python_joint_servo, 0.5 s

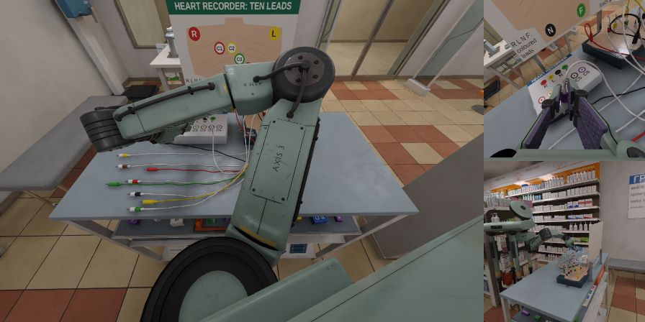R joints 50 118 -83 131 65 -107 -39, 709 -10 1013, 65 -55 -53, -75 -57 -33, 11. Torso joints 618. Base. Camera 228 -27 1344, 60 -23 -76, -36 -93 0
arm.servo_j([0.870, 2.058, -1.449, 2.290, 1.141, -1.870, -0.678])
arm.gripper.move(0.011)
torso.move(0.618)
base.move(0.000, 0.000, 0.000)

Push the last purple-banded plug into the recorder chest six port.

arm.servo_j([1.036, 2.014, -1.705, 2.435, 0.486, -1.874, -1.041])
arm.gripper.move(0.000)
